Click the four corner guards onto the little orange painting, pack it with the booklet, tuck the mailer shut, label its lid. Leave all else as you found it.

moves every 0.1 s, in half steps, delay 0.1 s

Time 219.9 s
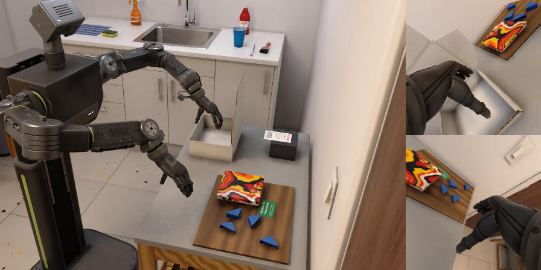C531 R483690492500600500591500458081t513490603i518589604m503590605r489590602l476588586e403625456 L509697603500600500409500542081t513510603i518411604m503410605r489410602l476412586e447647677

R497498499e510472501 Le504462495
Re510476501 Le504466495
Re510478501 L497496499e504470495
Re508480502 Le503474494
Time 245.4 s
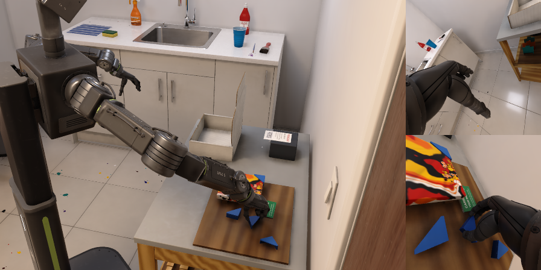C531 R548727499500600500594500535036t512514605i520562605m505563606r492534555l482533550e478637457 L417697680500600500420500441081t513510603i518411604m503410605r489410602l476412586e325637660

Rt500503499i499499500m500498499
Rt500503500
Rl501501499
hold
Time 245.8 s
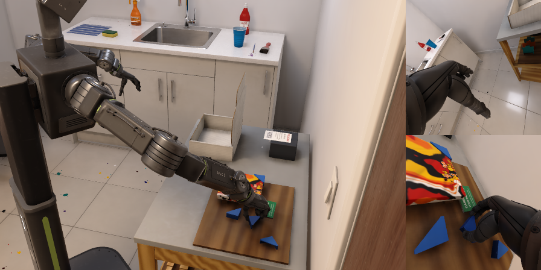C531 R548727499500600500594500535036t513514604i520563605m505564605r492534554l482533549e478637457 L417697680500600500420500441081t513510603i518411604m503410605r489410602l476412586e325637660

Ri500499500
hold
R497494501
R497486501
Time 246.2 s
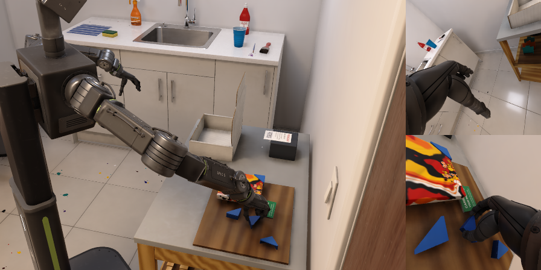C531 R548727499500600500594500535036t513514605i520562605m505564605r492534554l482534548e478637457 L417697680500600500420500441081t513510603i518411604m503410605r489410602l476412586e325637660

R496470502
R491450506500498500500
R480440513500490500500
R465440525500478500500
